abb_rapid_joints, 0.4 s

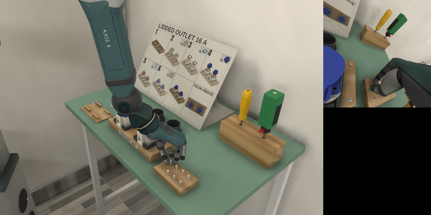R joints 102 73 98 -28 0, -34 -534 35, 0 0 -100, -20 -98 0, 0, tips 15 36 125, 16 56 125, 6 44 72. Torso joints 838. Base. Camera -639 -424 608, 84 -11 -54, -13 -99 1
MoveAbsJ [101.5,72.6,98.4,-28.3,-0.1], vmax, fine, tool0;
g_MoveTo 0.0;
Set_thumb [15.1,35.6,124.5];
Set_index [16.0,56.0,125.4];
Set_middle [6.5,43.8,72.4];
Set_torso [838.1];
Set_base [0.0,0.0,0.0];

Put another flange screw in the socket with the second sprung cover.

MoveAbsJ [101.6,72.1,98.8,-28.1,-0.1], vmax, fine, tool0;
Set_thumb [15.1,36.5,124.1];
Set_index [15.9,54.7,125.3];
Set_middle [6.5,43.8,72.2];
